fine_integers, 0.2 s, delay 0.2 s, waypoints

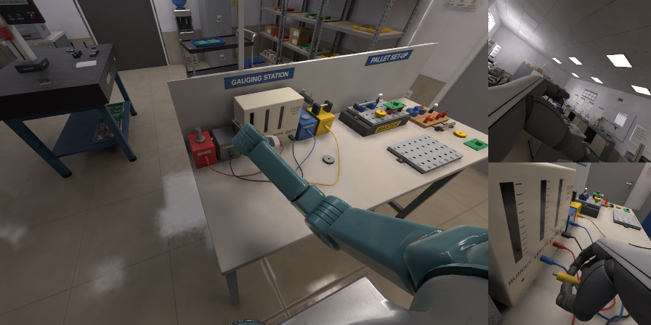R 597 -294 77, 48 0 -87, -1 -100 0, 3, tips 18 34 106, 19 57 107, 7 46 62. L 142 417 633, 99 12 -4, 10 -92 -37, 96, tips 15 12 123, 21 -106 124, 4 -106 125. Base. Head -22 45. Camera 134 -31 544, 66 -27 -71, -38 -93 0
59664,-29447,7659,30392,-155,7855,255,1809,3372,10624,1927,5698,10742,678,4554,6222,14221,41667,63326,-20328,2647,-19023,9600,1513,1195,12310,2122,-10563,12425,409,-10616,12531,0,0,0,-3882,7840

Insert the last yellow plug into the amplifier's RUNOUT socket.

62135,-28257,4133,30327,-721,7664,0,2017,4420,10177,2106,4543,10090,681,4557,6213,14232,41679,63324,-20329,2646,-19023,9600,1512,1192,12311,2122,-10561,12426,409,-10614,12531,0,-58,-1,-3879,7840
